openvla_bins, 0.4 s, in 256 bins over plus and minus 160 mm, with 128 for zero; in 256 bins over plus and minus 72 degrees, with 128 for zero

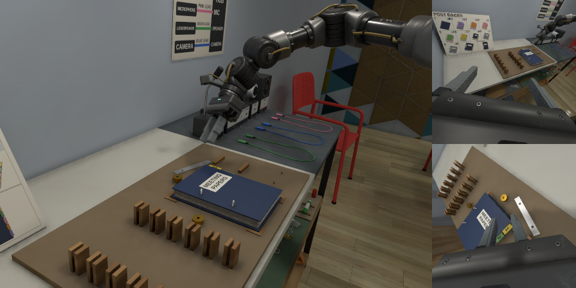R -21 -15 844, -45 87 -22, -51 -5 86, 30. L 90 95 83, -51 -1 86, 86 -5 50, 110. Base. Camera 419, 9 -92 -38

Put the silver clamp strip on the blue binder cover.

109 142 143 152 113 125 69 128 128 128 128 128 128 255 128 128 128
